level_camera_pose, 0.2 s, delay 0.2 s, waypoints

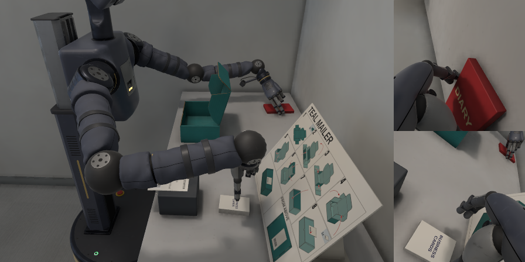R 110 540 621, 0 100 0, 15 0 99, 85, tips 15 -3 125, 23 96 126, 7 96 126, -10 40 66, -21 39 60. L 390 613 1267, 56 83 1, -3 0 100, 96, tips 15 11 123, 23 -103 125, 6 -105 126, -10 -40 66, -22 -39 59. Base. Camera 1380, -1 51 86, 100 1 0
R528635405500600500515500599085t500500500i500500500m500500500r500500500l500500500 L598653567556583501497500600096t500500500i500500500m500500500r500500500l500500500 B500500500

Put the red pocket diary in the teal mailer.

R528635405500600500515500599084r500500499l499501499 L598653567556583502497500600089t500491501i500504500m500504499 B500500499
